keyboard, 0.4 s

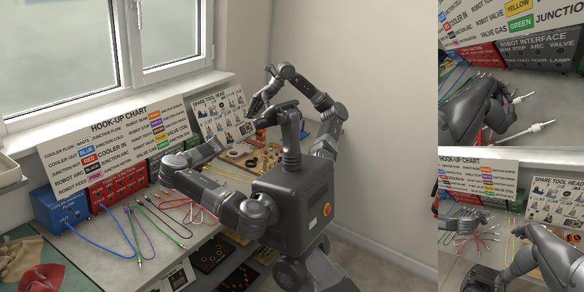R 184 643 1508, -15 79 -60, -70 34 63, 96, tips 15 -12 123, 21 106 124, 4 106 125, -13 107 122, -28 104 102. L -111 923 1424, -2 97 23, 100 0 6, 0, tips 17 -38 106, 19 -54 109, 7 -44 67, -10 -40 58, -21 -40 53. Base. Camera 974, 1 47 88, 100 -2 0

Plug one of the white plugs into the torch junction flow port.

L> d1 r5 s1 middle 0 -1 -2 ring 0 -1 -1 little 0 -1 -1
